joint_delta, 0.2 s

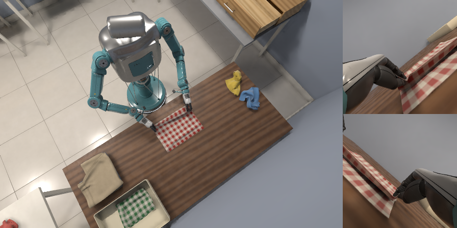R joints 34 44 -63 97 -43 -32 99, 564 -179 41, 60 19 -78, 76 17 63, 0, tips 10 49 121, 20 38 121, 4 52 128. L joints 17 21 -30 93 -16 -19 45, 577 131 41, 59 -23 -77, -76 16 -63, 0, tips 14 -41 124, 22 -48 125, 2 -49 125. Torso joints 305. Base. Camera 893 -249 1487, -24 16 -96, 56 83 0

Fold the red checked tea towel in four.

R495506497510507494495500t509522488i499489493m501483491 L490505500510503495501500t506468483i496521489m503511494
